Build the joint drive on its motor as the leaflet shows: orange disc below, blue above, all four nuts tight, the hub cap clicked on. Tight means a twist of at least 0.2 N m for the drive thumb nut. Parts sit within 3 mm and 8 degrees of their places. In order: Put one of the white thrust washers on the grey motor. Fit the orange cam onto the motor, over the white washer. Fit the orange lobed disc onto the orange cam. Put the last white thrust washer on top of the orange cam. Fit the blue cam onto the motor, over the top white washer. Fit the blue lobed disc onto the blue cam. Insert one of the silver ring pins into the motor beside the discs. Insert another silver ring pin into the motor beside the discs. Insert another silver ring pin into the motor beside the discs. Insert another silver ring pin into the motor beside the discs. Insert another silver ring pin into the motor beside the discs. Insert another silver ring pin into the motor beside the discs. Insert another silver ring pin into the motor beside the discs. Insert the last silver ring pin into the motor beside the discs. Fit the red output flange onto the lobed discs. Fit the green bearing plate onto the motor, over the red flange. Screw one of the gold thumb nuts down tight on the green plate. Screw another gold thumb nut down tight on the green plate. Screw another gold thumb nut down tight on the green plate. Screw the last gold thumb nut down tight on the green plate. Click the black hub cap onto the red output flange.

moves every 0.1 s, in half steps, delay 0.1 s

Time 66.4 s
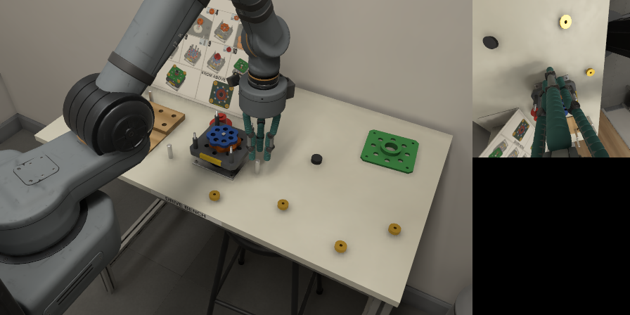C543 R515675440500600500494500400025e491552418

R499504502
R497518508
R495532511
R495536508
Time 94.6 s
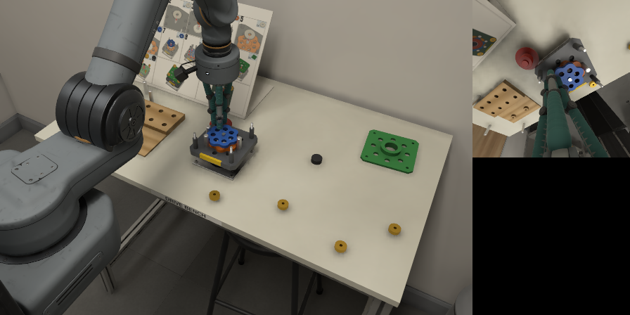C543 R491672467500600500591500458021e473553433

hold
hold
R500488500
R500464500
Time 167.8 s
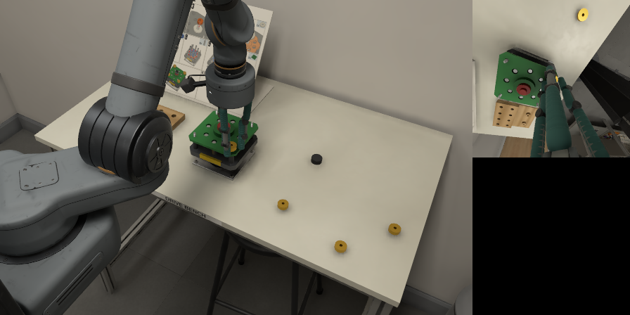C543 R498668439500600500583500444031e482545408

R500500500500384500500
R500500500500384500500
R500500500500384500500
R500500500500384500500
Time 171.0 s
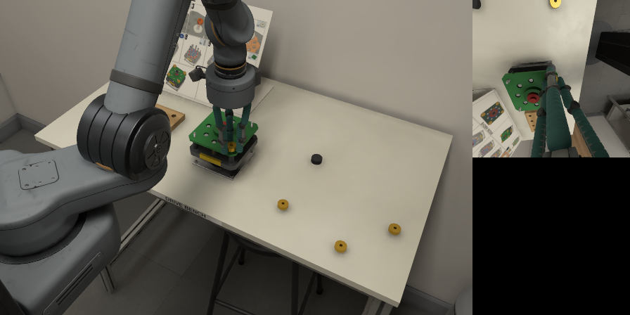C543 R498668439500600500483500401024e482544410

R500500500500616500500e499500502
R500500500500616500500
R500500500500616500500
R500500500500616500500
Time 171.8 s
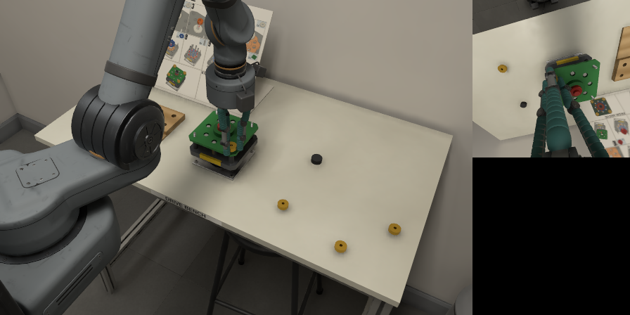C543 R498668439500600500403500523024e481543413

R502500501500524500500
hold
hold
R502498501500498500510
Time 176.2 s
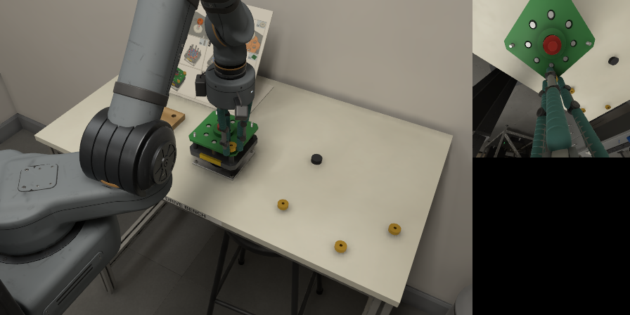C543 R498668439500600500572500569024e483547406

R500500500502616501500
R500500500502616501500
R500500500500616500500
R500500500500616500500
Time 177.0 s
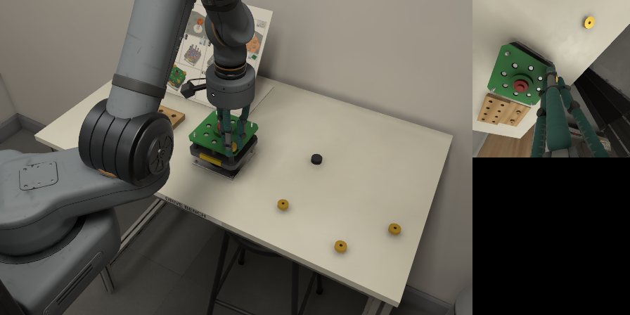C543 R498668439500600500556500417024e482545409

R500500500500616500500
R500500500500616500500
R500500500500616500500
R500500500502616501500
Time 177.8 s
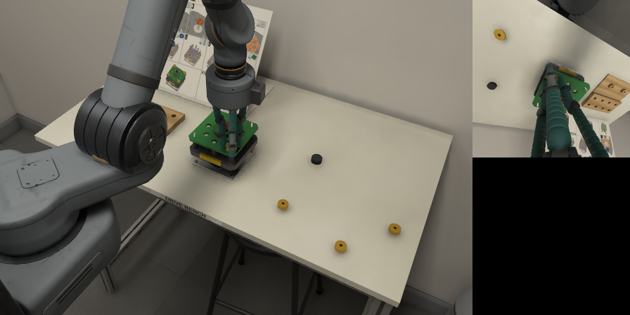C543 R498668439500600500405500469024e481544411

R500498500500616500500
R500498500500608500500
R500498500500568500500
hold
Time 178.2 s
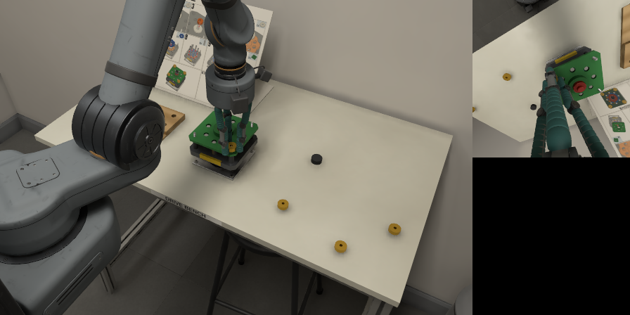C543 R498668439500600500407500538024e481544413

R500498500500504500500
hold
hold
hold
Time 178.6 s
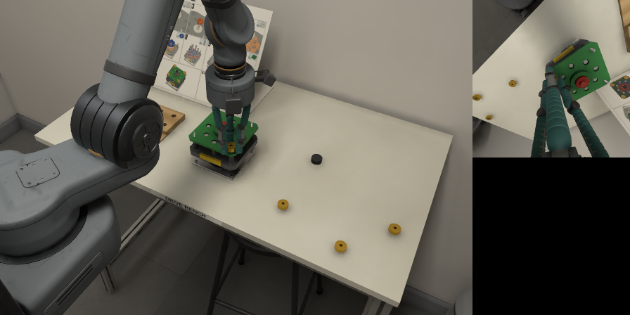C543 R498668439500600500409500542024e481544413

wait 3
R500496500
hold
hold
R500496500500500500510
R500496500500500500507
hold
hold
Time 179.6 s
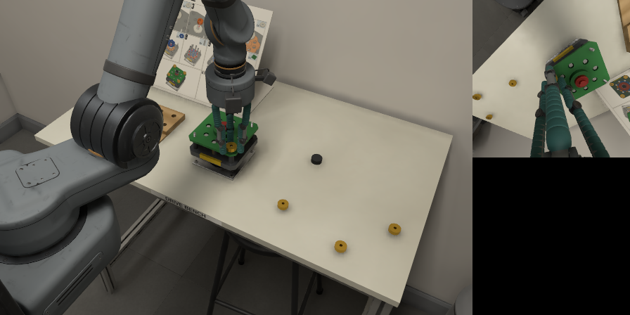C543 R498667439500600500409500542031e480543413

R501502498499474502500
R501502498500428500500
R500500500500396500500
R498500499500384500500
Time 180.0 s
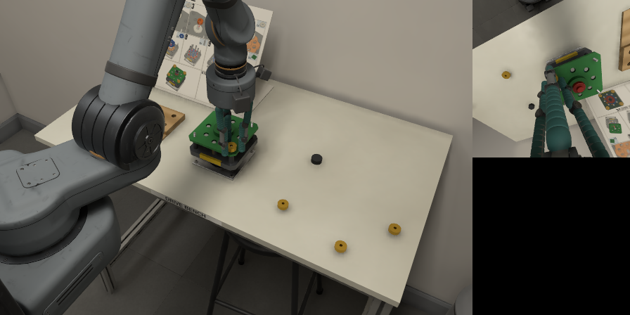C543 R498668439500600500401500486031e481544412

R500500500500384500500
R500500500500384500500
R500500500500384500500
R500500500500384500500
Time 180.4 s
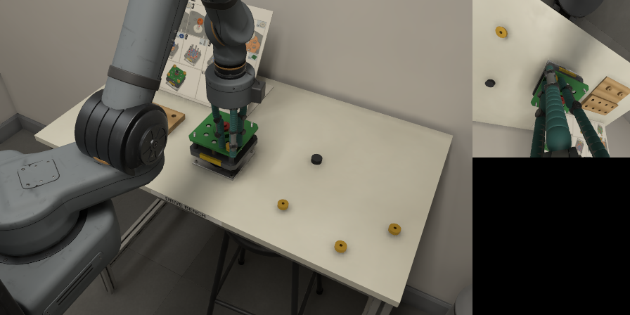C543 R498668439501600500438500421031e481544411

R500500500500384500500
R500500500499384502500
R500500500499384502500
R500500500500384500500
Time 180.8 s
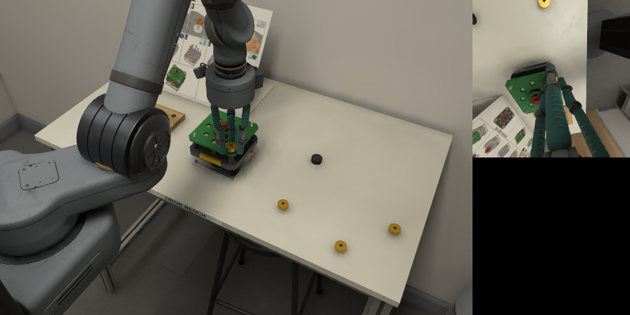C543 R498668439500600500531500405031e482545409

R500500500500384500500
R500500500500384500500
R500500500500384500500
R500500500500384500500
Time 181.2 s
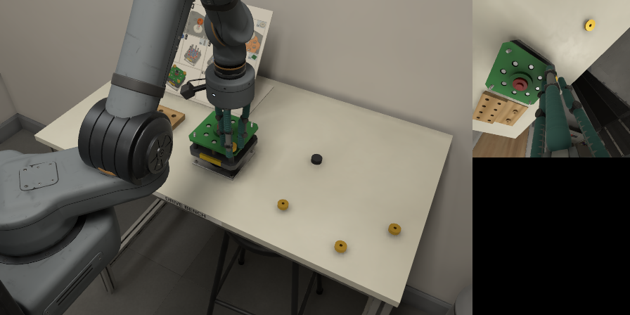C543 R498668439501600500588499453031e482545408

R500500500499384502500
R500500500499384502500
R500500500500384500500
R500502500500384500500e503508488
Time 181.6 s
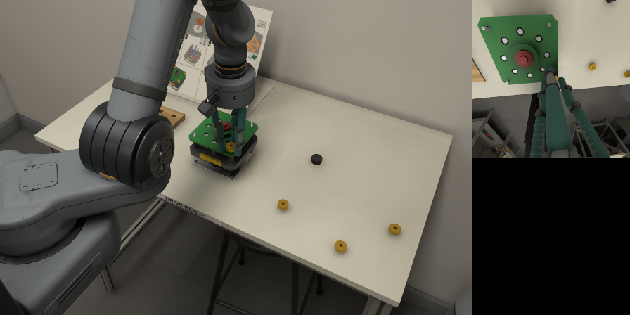C543 R498668439500600500593500537031e483546407

R500502500500384500500
R501500498500384500500
R500500500500384500500
R499500502500386500500
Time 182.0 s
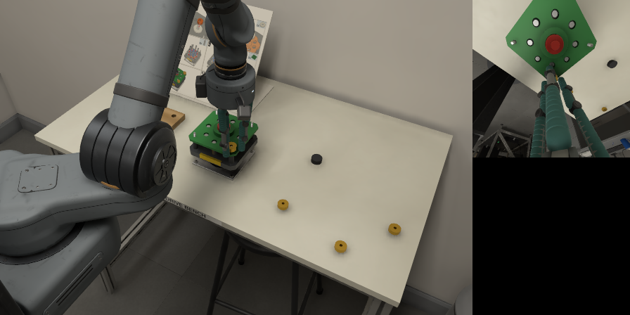C543 R498668439500600500531500595031e483547405

R500500500500412500487
R501500498500456500500
R500500500
hold
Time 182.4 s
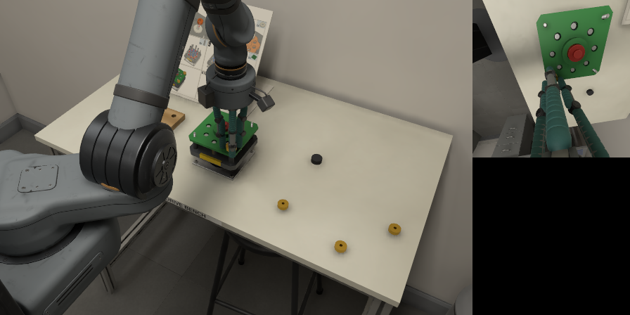C543 R498668439500600500490500600025e483548405

hold
hold
hold
hold
R500500500500526500500
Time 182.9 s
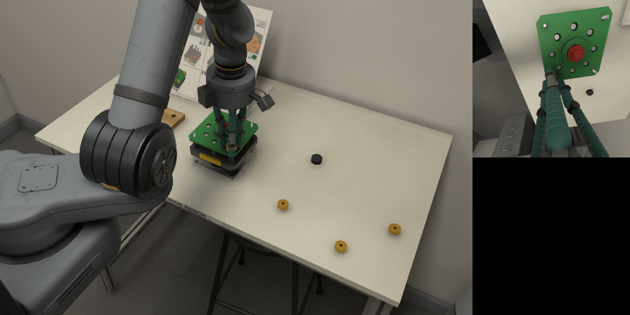C543 R498668439500600500491500600024e483548405

R500500500500572500500
R500500500500604500500
R500500500500614500500
R500500500500616500500
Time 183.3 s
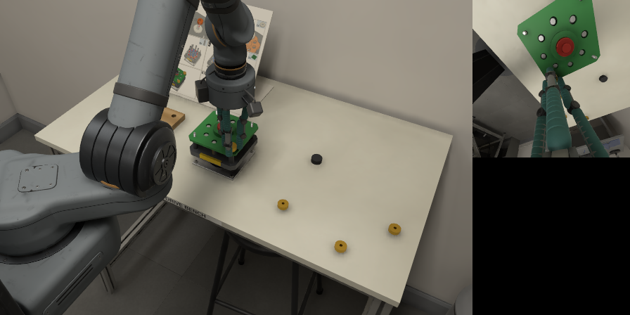C543 R498668439500600500555500584024e483547406

R500500500500616500500
R500500500500616500500
R500500500502616501500
R500500500502616501500
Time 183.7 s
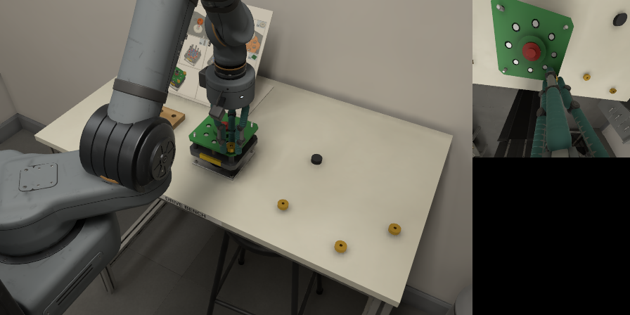C543 R498668439500600500597500522024e483546407

R500500500500616500500
R500500500500616500500
R500500500500616500500
R501500498502616501500e501500498
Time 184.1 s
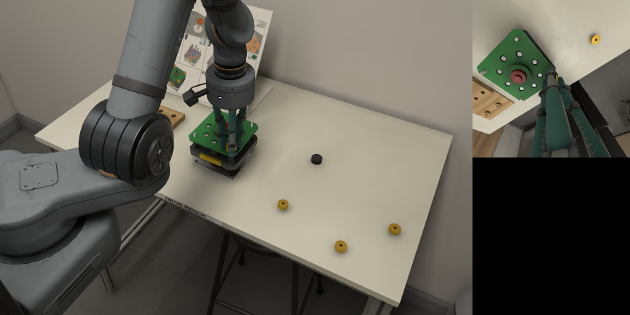C543 R498668439500600500573500431024e482546409

R501500498502616501500
R500500500500616500500
R500500500500618500500
R500500500500616500500
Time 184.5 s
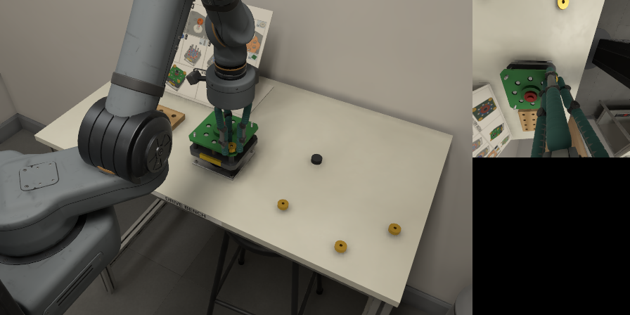C543 R498668439500600500494500400024e482545410

R500498500500616500500
R500498500500616500500
R500498500500616500500
R500498500500616500500
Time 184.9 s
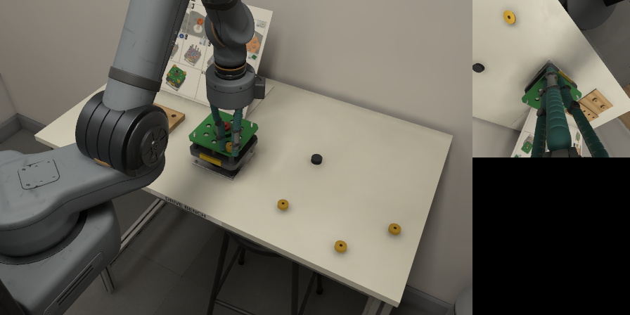C543 R498668439500600500426500432024e481544411

R500498500502616501500e502498501
R500498500502616501500
R501498498500616500500
R500498500500590500500
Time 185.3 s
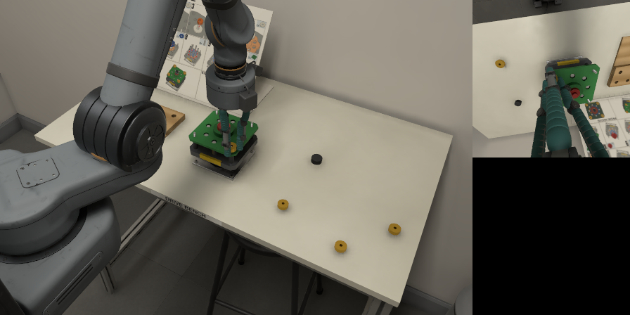C543 R498668439500600500403500523024e481544413

R500498500500544500500
hold
hold
R500498500500500500510
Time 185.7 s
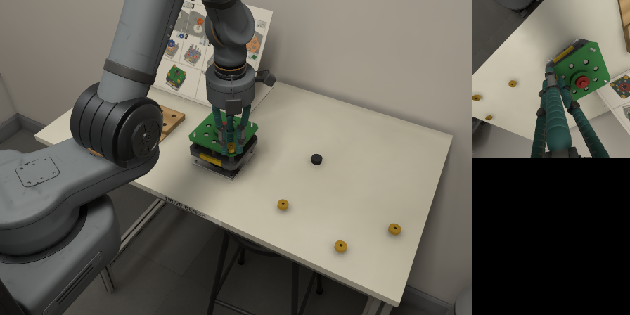C543 R498668439500600500409500542024e481544413

R500498500500500500507
hold
hold
R500502500500492500500
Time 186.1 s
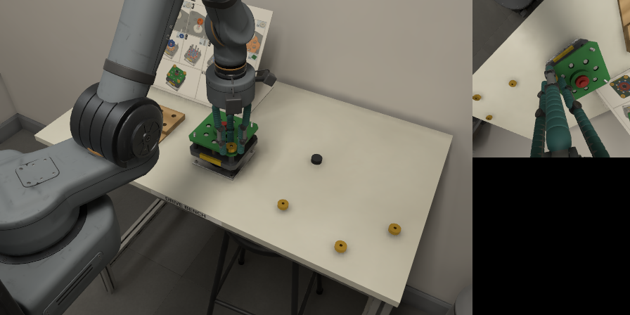C543 R498668439500600500409500542031e481543413

R500502500500450500500
R500500500500408500500
R501500498500388500500
R501500498500384500500
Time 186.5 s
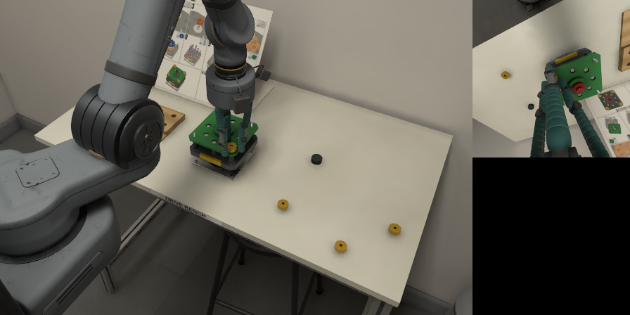C543 R498668439500600500400500497031e481544412

R500500500500384500500
R500500500500384500500
R500500500500384500500
R500500500500384500500
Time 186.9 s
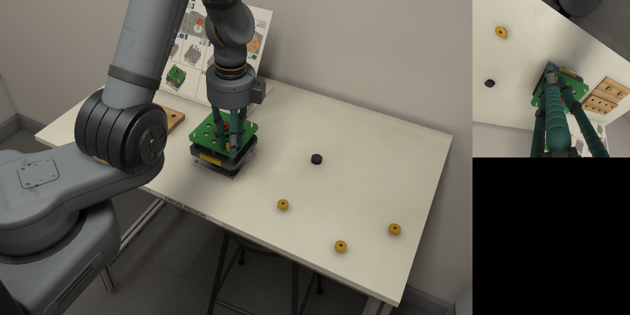C543 R498668439500600500438500421031e482544411

R500500500500384500500
R500500500500384500500e504506486
R500500500500384500500
R501500498500386500500
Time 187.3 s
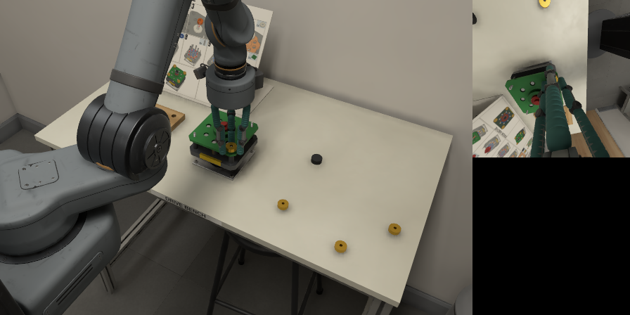C543 R498668439500600500521500402031e482546409

R500500500500386500500
R500500500499384502500
R500500500499384502500
R500500500500384500500
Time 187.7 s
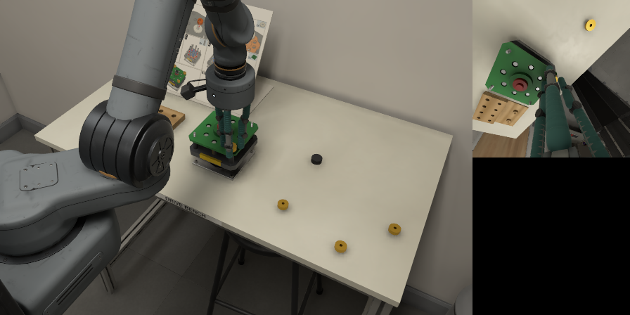C543 R498668439500600500588500453031e483546408

R498502499500384500500
R500500500500384500500
R500500500500384500500
R500500500500384500500
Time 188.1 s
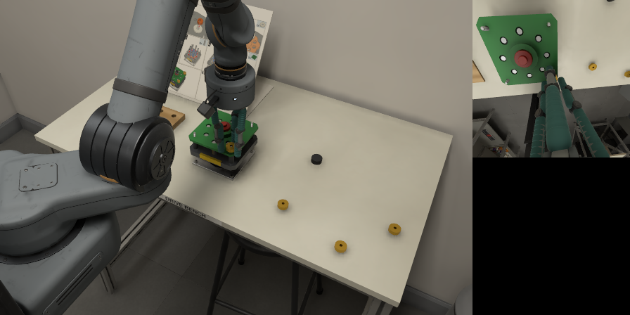C543 R498668439500600500593500537031e483547407

R500500500500384500500
R499500502500384500500
R500500500500384500500
R500500500500392500487
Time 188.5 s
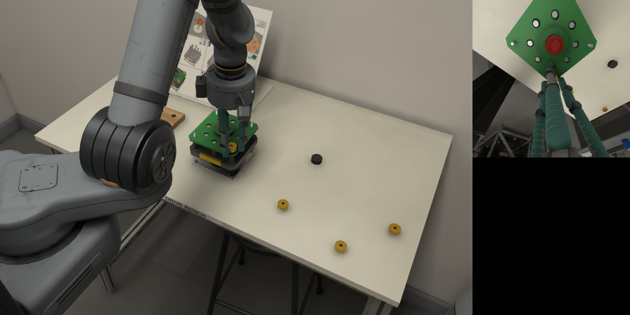C543 R498668439500600500521500598031e483547406

R500500500500432500500
hold
hold
hold
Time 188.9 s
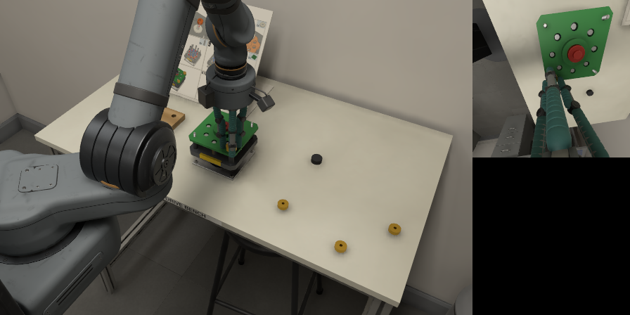C543 R498668439500600500490500600025e483547406

hold
R500500500500508500500
R500500500500548500500
R500500500500592500500
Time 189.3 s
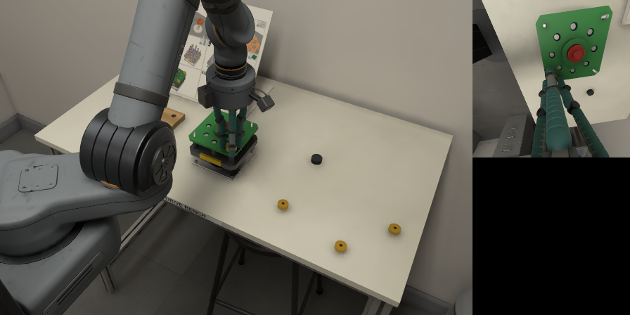C543 R498668439500600500506500600024e483547406

R500500500500612500500
R500500500500616500500e500500500
R500500500500616500500
R500500500500616500500
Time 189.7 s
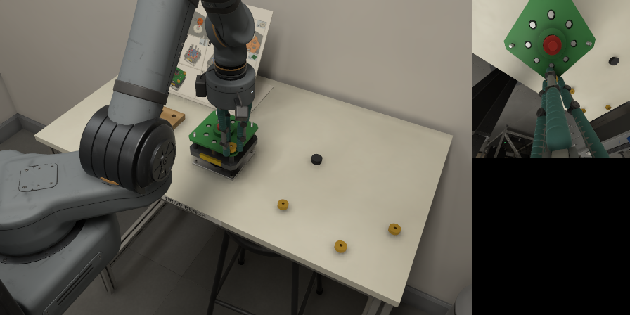C543 R498668439500600500572500569024e483547407

R500500500500616500500
R500500500500616500500
R500500500500616500500
R500500500500616500500
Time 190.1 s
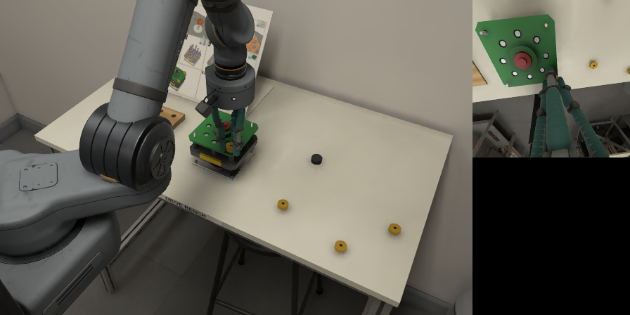C543 R498668439500600500598500479024e483546408

R500500500500616500500
R500500500500616500500
R500500500500616500500
R500500500500616500500
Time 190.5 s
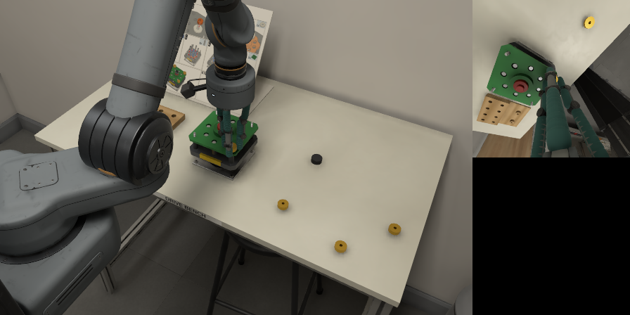C543 R498668439500600500547500411024e482546409

R500500500500616500500e500500500
R500500500500616500500
R501500498500616500500
R500500500500616500500
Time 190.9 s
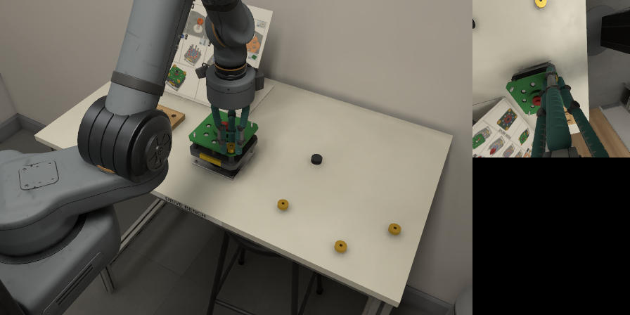C543 R498668439500600500472500404024e482545410

R500500500500616500500
R500500500500616500500
R500500500500616500500
R500500500500616500500
